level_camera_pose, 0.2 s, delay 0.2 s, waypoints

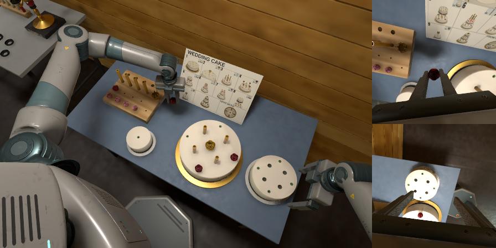R 374 819 143, -12 99 7, -48 0 -88, 128. L -96 928 591, 0 100 0, 99 0 -14, 34. Base. Camera 1116, -3 90 44, 100 3 0
R594705286488599507452500412128 L476732398500600500599500486034 B500500500

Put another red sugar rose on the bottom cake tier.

L503729385500600500596500471030 B500501500
